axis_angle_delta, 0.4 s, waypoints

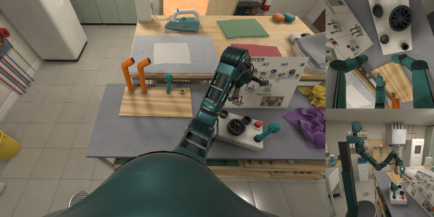R 532 -297 1048, 14 -9 -99, -43 89 -14, 62, tips 0 -40 152, 34 20 152, -34 20 152. Base. Camera 100 1 1554, 55 0 -84, 1 -100 0

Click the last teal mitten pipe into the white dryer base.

position: 8.9 12.0 -0.9; rotation: -0.02 -0.07 1.00 15.0; gripper: 6.2; thumb: 0.0 0.0 0.0; index: 0.0 0.0 0.0; middle: 0.0 0.0 0.0
